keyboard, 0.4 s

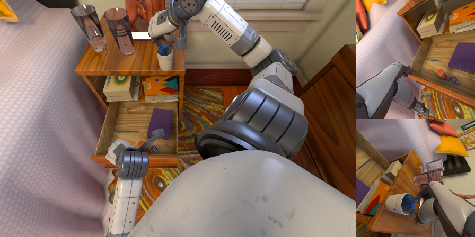R -49 330 504, 9 89 45, -98 1 18, 7, tips 15 30 124, 16 60 126, 7 45 63, -10 43 56, -22 42 51. L -174 539 159, 0 100 0, 77 0 -64, 96, tips 15 12 123, 21 -106 124, 4 -106 125, -13 -107 122, -28 -104 102. Head -50 60. Camera 799, 0 86 51, 100 0 0

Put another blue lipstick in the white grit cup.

R> z7 thumb -3 -18 3 index -2 17 4
